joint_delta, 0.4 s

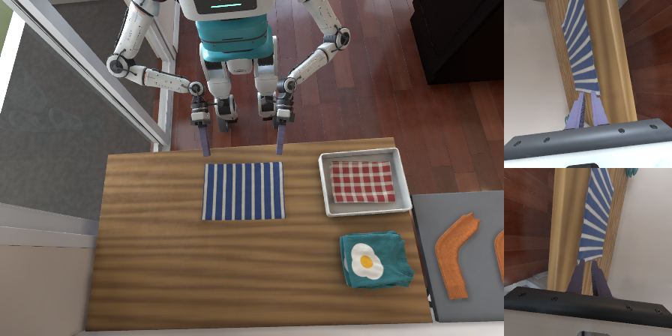R joints 45 42 -89 114 -18 -70 5, 532 -143 853, 89 5 -46, 46 0 89, 17. L joints 12 37 -45 113 -13 -48 -32, 546 156 855, 87 -16 -46, -46 6 -89, 15. Torso joints 396. Base. Camera 942 101 1899, -30 -5 -95, 4 100 -7

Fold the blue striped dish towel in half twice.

R544477537559651395420495 L572532483571656382424497
